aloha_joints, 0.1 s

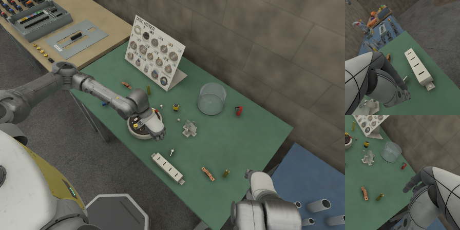R joints 32 106 -41 126 94 -37 7, 525 -440 312, 0 0 -100, 87 50 0, 54, tips 11 2 134, 16 99 135, 7 47 80, -11 43 71. L joints 52 42 -70 114 70 -50 -12, 514 4 100, -2 -3 -100, -2 100 -3, 0, tips 17 -42 135, 17 -59 136, 7 -47 80, -11 -44 71. Torso joints 871. Base. Camera 229 -372 1044, 39 36 -84, 68 -73 1
[0.903, 0.729, -1.226, 1.988, 1.228, -0.864, -0.214, 0.00, 0.017, -0.042, 0.135, 0.017, -0.059, 0.136, 0.007, -0.047, 0.080, -0.011, -0.044, 0.071, 0.567, 1.846, -0.719, 2.200, 1.638, -0.641, 0.122, 0.52, 0.011, 0.002, 0.134, 0.016, 0.099, 0.135, 0.007, 0.047, 0.080, -0.011, 0.043, 0.071, 0.871, 0.000, 0.000, 0.000]

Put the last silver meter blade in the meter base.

[0.922, 0.677, -1.216, 1.892, 1.318, -0.872, -0.206, 0.09, 0.015, -0.032, 0.134, 0.016, -0.069, 0.135, 0.007, -0.047, 0.080, -0.011, -0.043, 0.071, 0.568, 1.845, -0.718, 2.199, 1.638, -0.642, 0.121, 0.53, 0.011, 0.002, 0.134, 0.016, 0.099, 0.135, 0.007, 0.047, 0.080, -0.011, 0.043, 0.070, 0.871, 0.000, 0.000, -0.001]
